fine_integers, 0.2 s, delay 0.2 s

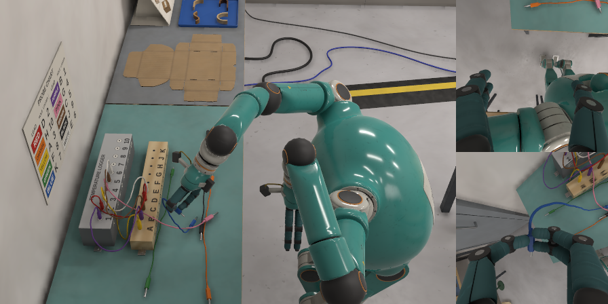R 520 267 359, 51 19 -84, -39 -82 -42, 3, tips 0 -12 130, 12 8 131, -12 9 131. L 224 291 350, 0 -1 -100, 0 -100 1, 126, tips 0 75 145, 12 -74 147, -12 -74 147. Base. Camera 348 1209 1449, 3 -73 -69, -100 -4 0
52020,26744,35925,-26348,7197,-6565,318,0,-1194,13005,1152,806,13077,-1152,864,13114,22396,29066,34979,31364,6,-64,12610,0,7513,14545,1152,-7406,14654,-1151,-7406,14654,0,0,0

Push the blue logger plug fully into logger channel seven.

51488,23136,45767,-26866,1009,-9087,0,0,7,12205,1151,-95,12474,-1151,-286,12413,22391,29075,34960,31364,7,-56,12610,0,7515,14544,1151,-7406,14654,-1151,-7406,14654,0,17,1
